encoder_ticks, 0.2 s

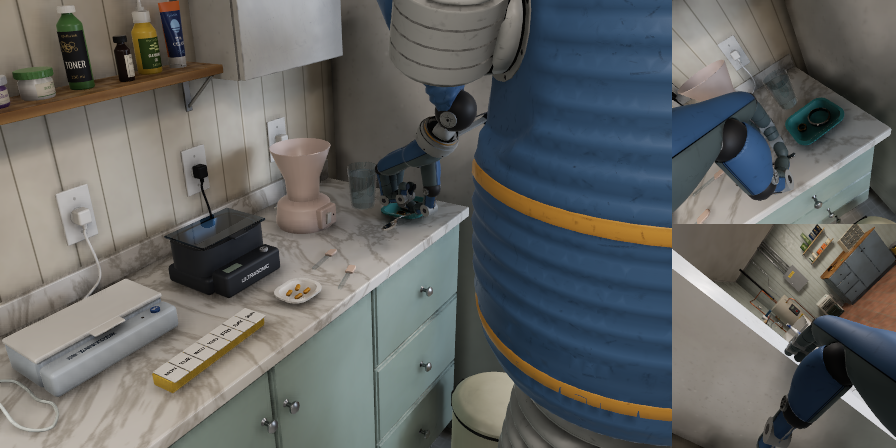R joints 146 -9 50 144 59 98 69, 561 -58 504, 91 39 -14, 39 -92 0, 154, tips 26 -17 196, 37 167 199, 7 168 200, -22 168 194. L joints 115 1 24 114 57 52 -14, 624 168 56, 6 -8 -99, -79 -62 0, 0, tips 30 -62 176, 34 -85 179, 11 -70 114, -18 -65 101. Torso joints 377. Camera -677 514 624, 91 -11 -40, -14 -99 -5
3707,1951,2613,3681,2724,3163,2831,154,26,-17,196,37,167,199,7,168,200,-22,168,194,3362,2057,2317,3345,2693,2638,1888,0,30,-62,176,34,-85,179,11,-70,114,-18,-65,101,377

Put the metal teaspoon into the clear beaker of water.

3707,1951,2613,3681,2724,3164,2831,154,26,-17,196,37,167,199,7,168,200,-22,168,194,3361,2059,2319,3349,2682,2652,1912,0,30,-66,174,34,-81,177,11,-70,114,-18,-65,102,377
